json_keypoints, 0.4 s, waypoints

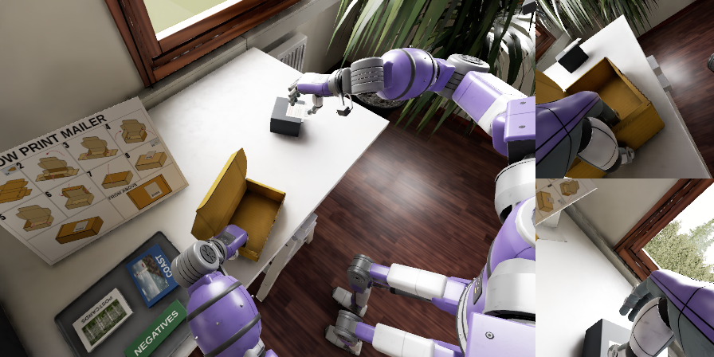R 542 -288 944, 21 -18 -96, 98 -1 21, 42, tips 15 19 124, 21 75 126, 4 75 125, -12 76 122. L 513 135 759, 0 4 -100, -1 100 4, 4, tips 15 -43 123, 21 -62 124, 4 -61 124, -12 -59 119. Base. Camera 359 268 1464, 24 -47 -85, -87 -49 3
{"right": {"points": [516.9, -266.9, 1059.2, 511.7, -287.6, 937.1, 572.1, -288.1, 950.2], "thumb": [15.2, 18.5, 124.2], "index": [21.1, 75.5, 125.6], "middle": [4.4, 75.2, 125.2], "ring": [-12.2, 75.8, 121.8]}, "left": {"points": [512.6, 130.2, 879.3, 513.0, 146.8, 759.9, 513.2, 123.2, 758.9], "thumb": [15.2, -42.7, 123.0], "index": [21.4, -61.9, 124.2], "middle": [3.7, -60.9, 124.2], "ring": [-12.1, -58.7, 118.8]}, "base": [0.0, 0.0, 0.000]}

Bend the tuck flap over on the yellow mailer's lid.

{"right": {"points": [520.9, -264.2, 1057.7, 515.0, -285.3, 935.7, 575.7, -285.7, 948.6], "thumb": [15.3, 18.6, 124.2], "index": [21.3, 75.6, 124.9], "middle": [4.4, 75.3, 125.3], "ring": [-12.2, 75.6, 121.9]}, "left": {"points": [516.0, 132.0, 877.6, 516.0, 146.1, 758.0, 516.2, 126.1, 757.3], "thumb": [14.4, -66.8, 111.0], "index": [19.7, -46.5, 118.0], "middle": [4.3, -54.4, 121.6], "ring": [-11.5, -52.6, 116.0]}, "base": [49.9, 30.3, -0.037]}
